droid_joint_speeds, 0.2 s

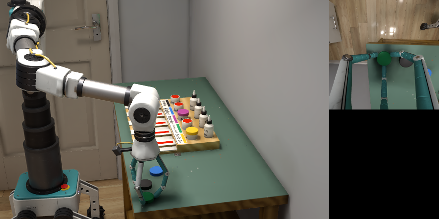R joints 74 80 -79 68 90 -81 -79, 452 -755 14, -1 0 -100, 40 92 0, 41, tips 0 -27 199, 23 13 199, -24 14 199. Torso joints 327. Base. Camera 410 -1889 842, 8 90 -43, 100 -9 -1

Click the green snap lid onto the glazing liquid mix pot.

[0.14, 0.05, 0.10, 0.24, -0.07, -0.23, 0.46, 0.85, 0.000, 0.000, 0.000, 0.000, 0.000, 0.000, 0.006, -0.002, -0.001, 0.000, 0.000, 0.000, 0.00]
